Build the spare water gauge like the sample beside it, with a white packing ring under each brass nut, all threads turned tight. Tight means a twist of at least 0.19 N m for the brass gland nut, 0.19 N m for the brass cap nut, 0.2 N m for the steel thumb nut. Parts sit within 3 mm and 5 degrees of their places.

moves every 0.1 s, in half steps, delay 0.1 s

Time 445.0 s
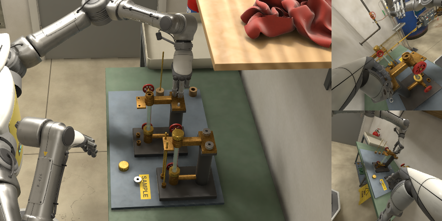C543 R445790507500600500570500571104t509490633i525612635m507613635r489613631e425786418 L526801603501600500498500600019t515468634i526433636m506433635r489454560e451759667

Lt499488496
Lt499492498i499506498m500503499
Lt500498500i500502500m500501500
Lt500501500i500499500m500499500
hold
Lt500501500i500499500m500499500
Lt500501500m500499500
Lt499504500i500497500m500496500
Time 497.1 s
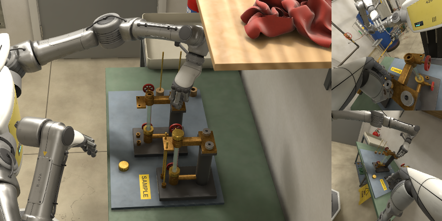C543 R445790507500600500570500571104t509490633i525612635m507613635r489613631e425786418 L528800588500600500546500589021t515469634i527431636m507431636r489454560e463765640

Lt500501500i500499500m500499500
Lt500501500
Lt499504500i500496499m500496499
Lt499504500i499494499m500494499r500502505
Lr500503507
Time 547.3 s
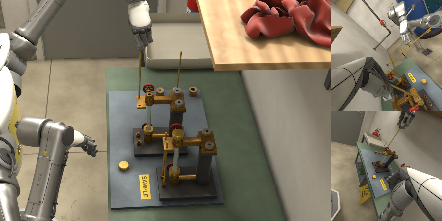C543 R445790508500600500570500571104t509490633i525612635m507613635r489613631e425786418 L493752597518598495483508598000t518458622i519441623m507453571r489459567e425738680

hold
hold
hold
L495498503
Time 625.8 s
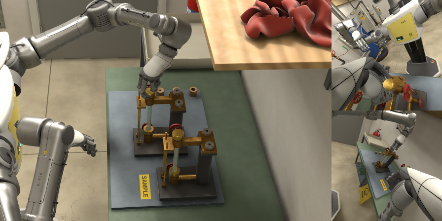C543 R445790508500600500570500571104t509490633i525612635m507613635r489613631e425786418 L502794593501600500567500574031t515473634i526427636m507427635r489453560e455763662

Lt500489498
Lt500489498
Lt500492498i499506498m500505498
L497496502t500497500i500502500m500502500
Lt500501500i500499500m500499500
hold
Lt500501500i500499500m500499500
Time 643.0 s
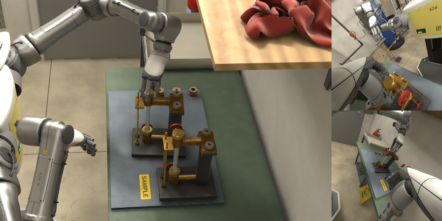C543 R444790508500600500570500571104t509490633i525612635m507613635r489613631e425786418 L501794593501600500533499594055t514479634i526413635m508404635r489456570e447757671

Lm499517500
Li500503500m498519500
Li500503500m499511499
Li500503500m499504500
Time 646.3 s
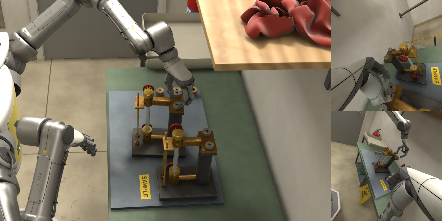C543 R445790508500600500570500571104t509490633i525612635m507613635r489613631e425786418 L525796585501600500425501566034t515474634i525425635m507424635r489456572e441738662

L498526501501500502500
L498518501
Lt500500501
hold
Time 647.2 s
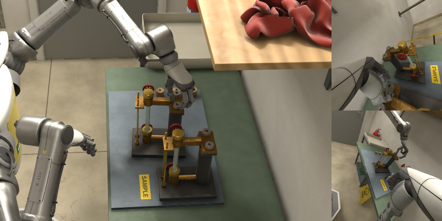C543 R444790508500600500570500571104t509490633i525612635m507613635r489613631e425786418 L526798585500600501425499566032t515474634i525425635m507425635r489456572e442739661

Li500504500m500505500
Li500504500m500505500
Lm500505500
Lt500502500i500504500m500505500
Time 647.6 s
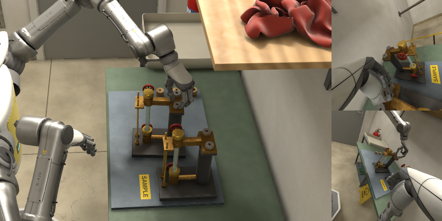C543 R444790508500600500570500571104t509490633i525612635m507613635r489613631e425786418 L525798585500600501425499566026t515473634i525431635m507432635r489456572e442739661

Li500504500m500499500
Lm500499500
Lt500501501i500504500
Lt500493499i500502499m500505498r500500499
Lt500493500m500505499r500500498
Li500502499m500505499r500500497
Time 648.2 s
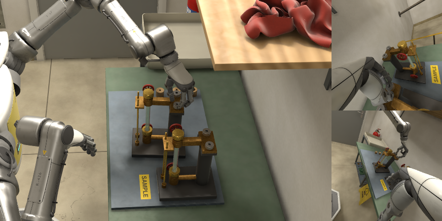C543 R444790508500600500570500571104t509490633i525612635m507613635r489613631e425786418 L526798585500600501425499566025t515474633i526435635m507433635r489456572e442739661

Lt500496499
L496502505t500495499i499503500r500500498
Lt500494499i499503499m500505498r500500498
Lt500493499i499504499m500506498
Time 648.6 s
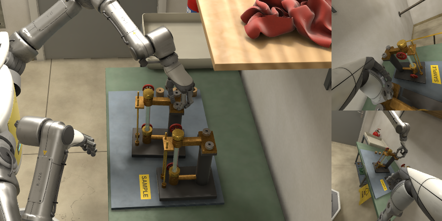C543 R445790508500600500570500571104t509490633i525612635m507613635r489613631e425786418 L526800585500600501425500566020t515470633i526434635m507434635r489456569e442739661

Lt500492498i499505498m500507497
L495504503500512500500t500491498r500500499
L495502503500532500500t500490497i499506498m499507497
L495502503500554500500t500489497m499508496r500499499
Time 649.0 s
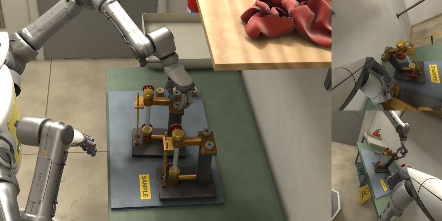C543 R445790508500600500570500571104t509490633i525612635m507613635r489613631e425786418 L526800585500600501430500571019t515470633i525435635m507434635r489456567e443740662

L492504502500570500500t500488497i499507498r500499499
L489502502501580502500t500487497m500508497r500499499e545572486
L488502503501584502500t500486496i499509497r500500499e549564465
L488502503501578502500t500486496m500510496r500500499e545554454
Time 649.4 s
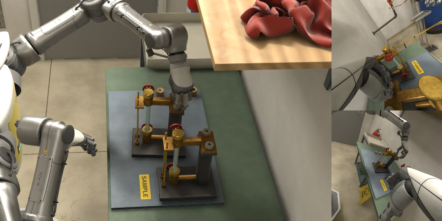C543 R445790508500600500570500571104t509490633i525612635m507613635r489613631e425786418 L525800585501600501475499597019t515469633i526434635m506434635r489455565e450753663

L489502504499566503500t501485495i498510496m500511495r500500499e537542449
L491500505499546503500t501483495i498508497m500513494r500500499
Lt501482495m501514494
L493500504t501481494r500500499
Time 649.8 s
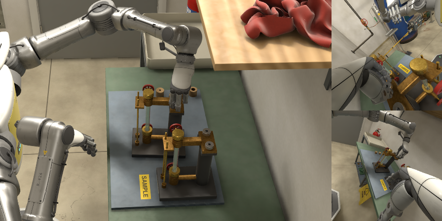C543 R445790508500600500570500571104t509490633i525612635m507613635r489613631e425786418 L524801585501600500515500599017t515469633i525438634m506433635r489455564e458761655

Lt501480494m500515493
Lt501479493m499516492r500499499
L499500503500500500500t500489497i500503499m499509496
L506500503t500501500i500499500m500500501r500500501
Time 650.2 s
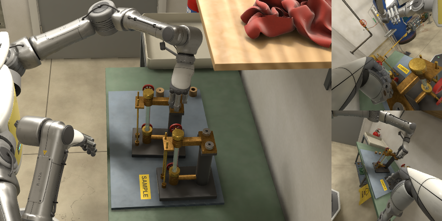C543 R445790508500600500570500571104t509490633i525612635m507613635r489613631e425786418 L524801585501600500516499599017t516469633i525439634m507433635r489455563e458762654

L508498502m500499500r500501501
L507496500t500501500
L505494501500488500500t500501500i499500500m500500499
L502492503499466498500t500501500m500499500
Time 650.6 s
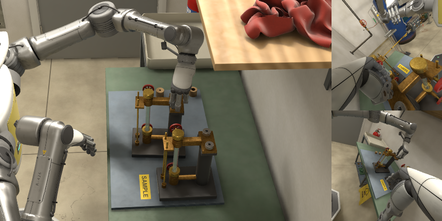C543 R444790508500600500570500571104t509490633i525612635m507613635r489613631e425786418 L525800585500600500515500599022t515471633i526435634m507431636r489455564e459762652

L499492503499446498500t499504500i499498499m500495500e470470545
L498492504499430498500t499506501i500493500m500493500r500501503e460454546
L498494504499420498500t499504501i500491500r500501505e456442537
L497496502499416498500t500501501i500491501r500501505
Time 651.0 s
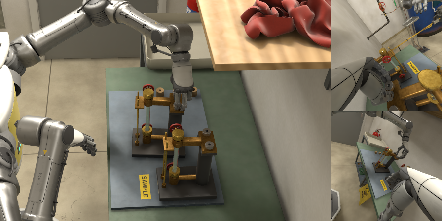C543 R445790508500600500570500571104t509490633i525612635m507613635r489613631e425786418 L526799585500600501473499596032t514475634i525429635m507425636r489456566e453756660

L496500500499424498500t500498500i500497501r500500504
L496506500496436498500e465438490
L497506502496456498500
L493504500499480498500r500500501
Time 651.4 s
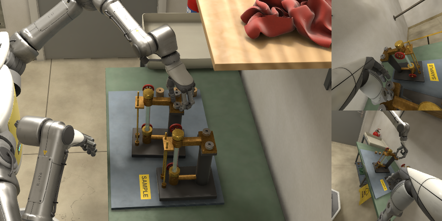C543 R445790508500600500570500571104t509490633i525612635m507613635r489613631e425786418 L526800585501600500429500570032t515472634i525424636m507424636r489456571e443741662

Lt499504501
L492504498
Lt499506501
Lt500500501i500504500m500504500
Lt500502501i500506500m500506500
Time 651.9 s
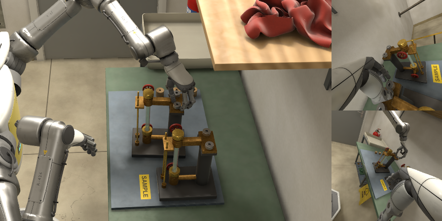C543 R445790508500600500570500571104t509490633i525612635m507613635r489613631e425786418 L526800585501600501426500567030t515471634i525424636m507424636r489456571e442738661

Li500506500m500506500
Li500506500m500506500
Li500506500m500506500
Li500502499m500506499
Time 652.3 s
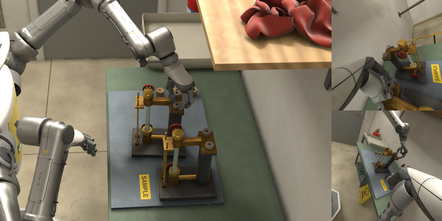C543 R445790508500600500570500571104t509490633i525612635m507613635r489613631e425786418 L526800585501600501426500567022t515470634i525431636m507432636r489456571e442738661

Li500501499m500506499
Lt500499500i500503499m500501499
Lt501487497i499510498m499506498r500500498
Lt503473491i498516495m499512494r500500497
Lt504465485i497520492m499517491r500500497
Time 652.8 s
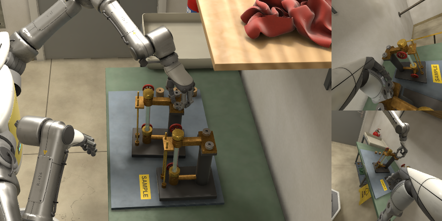C543 R445790508500600500570500571104t509490633i525612635m507613635r489613631e425786418 L526800585501600501425500567019t515469634i526433636m507435635r489456570e442738661

Lt504465485i496520492r500500497
Lt504466486i496521492m499517492r500500497
Lt504466486r500500497
L492500498498510501500t504466486r500500497
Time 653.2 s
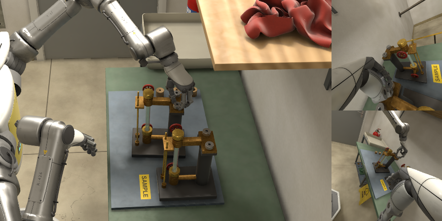C543 R445790508500600500570500571104t509490633i525612635m507613635r489613631e425786418 L526800586501600501425501566017t516468634i527433636m508436635r489456566e442738661

L491500496498532501500t504466485r500499497
L488500495501554502500t504466486r500499497
L485500495501572502500t504466486m498516492r500499497
L484500496501580502500t504467486i495522491e549572486
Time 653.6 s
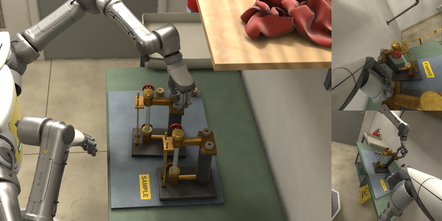C543 R445790509500600500570500571104t509490633i525612635m507613635r489613631e425786418 L527801586501600501447500585016t516467634i527433636m508437635r489455563e445745664

L480500498499584503500t504466485m498514492r500499498e548566468
L478498499499578503500t504467486i495523491m499513493e546558455
L477498500499568503500t504467486i496522492m500513493r499498499e537542449
L475496501501548502500t503468486
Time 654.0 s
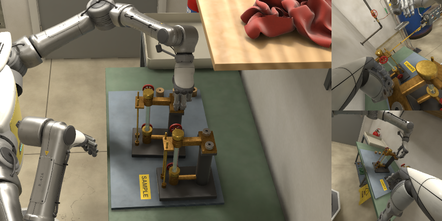C543 R446790508500600500570500571104t509490633i525612635m507613635r489613631e425786418 L527801585501600500501500600013t516465633i526431636m505441633r489454560e455759659

L473496502501524502500t503468486
Lt503468486
Lt503468486
Lt503468486
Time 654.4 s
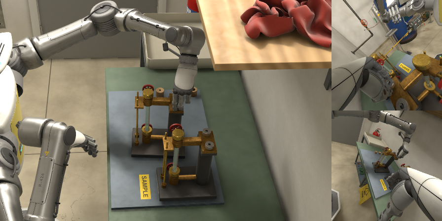C543 R445790508500600500570500571104t509490633i525612635m507613635r489613631e424785418 L527801585501600499516500599012t516465633i525430636m506443633r488453560e458761654

Lt503469486i498524491
Lt503469486
L478496506t502482494i498514496m500506497
L484496504t500498500i498501500m500501500
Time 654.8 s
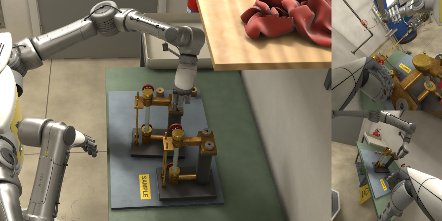C543 R445790508500600500570500571104t509490633i525612635m507613635r489613631e424785418 L527801584501600499516501599012t516465633i527430637m506443633r488453560e458761654

L487494505t500501500i499499500m500499500
L487492505i499500500
L489492504t500501499i499501499m500500499
Lt500501500i499501499m501500499
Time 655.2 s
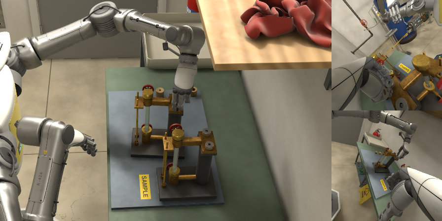C543 R445790508500600500570500571104t509490633i525612635m507613635r489613631e424785418 L527801585501600500516500599017t516466633i525427637m506439635r488453560e458762653

Lt499504500i499498499m501497499
Lt499508501i500496499m501487500r500502505
Li500496499m501484500r500501505
Li501498499m501485500r500501506
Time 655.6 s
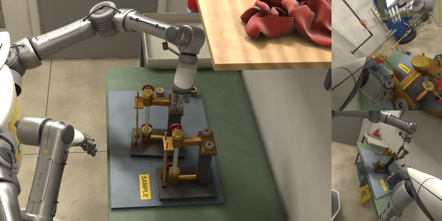C543 R445790508500600500570500571104t509490633i525612635m507613635r489613631e425785418 L526800585501600500516500599028t515472633i525424636m506430635r489454562e458762652

Li501501499m501493500r501501506
L498498501500486500500i501502500m500500501
L496494500500466500500m500504500r501502504
L491490501500446500500m500504500e469468543
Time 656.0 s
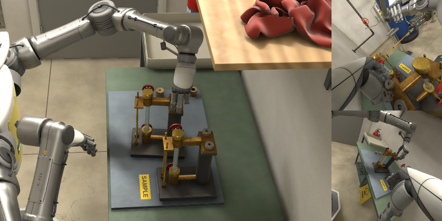C543 R445790508500600500570500571104t509490633i525612635m507613635r489613631e425786418 L526800585500600500504500600035t514475634i526424635m507422635r490456570e457760656

L489492502499430498500m500502500e460452546
L491496501499422498500e453442539
L491498501499422498500e452432521
L493502500499428498500e456432504
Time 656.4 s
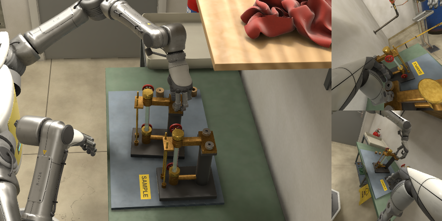C543 R444790508500600500570500571104t509490633i525612635m507613635r489613631e425786418 L524799585500600501457499590034t514475634i526424636m507424635r490457571e449751663

L493504500499440498500
L490506499497460499500t500501501
L488506500497482499500t499504501
Lt499506502
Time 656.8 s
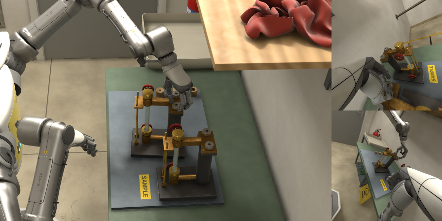C543 R445790508500600500570500571104t509490633i525612635m507613635r489613631e425786418 L524799584500600500427500569029t515470633i526424636m507424635r490457571e442739662

Lt499507502
Lt499507502i500501500
Lt500501501i500504500m500503500
Lt500497500i500506500m500505500
